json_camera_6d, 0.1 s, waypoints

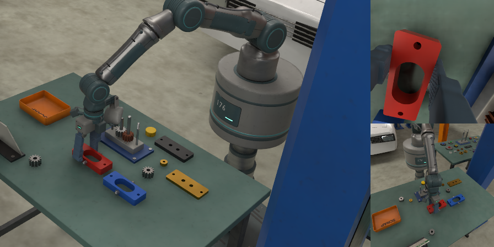R -315 91 1846, -12 82 56, 63 -37 68, 56. Base. Camera 1170, 12 -82 -56
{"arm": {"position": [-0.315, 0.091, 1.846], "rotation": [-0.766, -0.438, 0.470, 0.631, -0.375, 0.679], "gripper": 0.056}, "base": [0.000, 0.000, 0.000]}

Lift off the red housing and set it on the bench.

{"arm": {"position": [-0.316, 0.096, 1.850], "rotation": [-0.766, -0.440, 0.469, 0.632, -0.378, 0.677], "gripper": 0.046}, "base": [0.000, 0.000, 0.000]}
